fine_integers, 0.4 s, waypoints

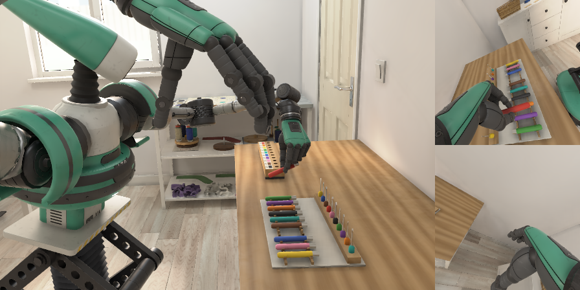R 482 -387 434, 0 0 -100, 100 0 0, 96, tips 15 -12 123, 21 106 124, 4 106 125, -13 107 122, -28 104 102. L 497 294 136, -19 1 -98, -45 89 9, 2, tips 15 -35 124, 16 -59 125, 6 -45 63, -10 -42 56, -22 -42 51. Base. Camera 600 -780 522, -26 92 -28, 97 26 -5
48212,-38740,43430,-22196,-22230,-7,9600,1493,-1203,12307,2112,10564,12424,394,10632,12533,-1255,10668,12163,-2816,10435,10223,49722,29375,13638,6949,-28750,-746,218,1507,-3459,12434,1641,-5850,12549,643,-4503,6295,-990,-4235,5591,-2171,-4175,5058,0,0,0

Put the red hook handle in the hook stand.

48196,-38741,43439,-22205,-22234,-2,9600,1492,-1200,12307,2112,10562,12425,393,10631,12533,-1256,10666,12164,-2816,10434,10224,46353,44438,13972,11279,-30293,-3984,0,1586,-4453,12091,1775,-4845,12223,639,-4517,6333,-1042,-4190,5646,-2098,-4097,5117,-11,-3,-1
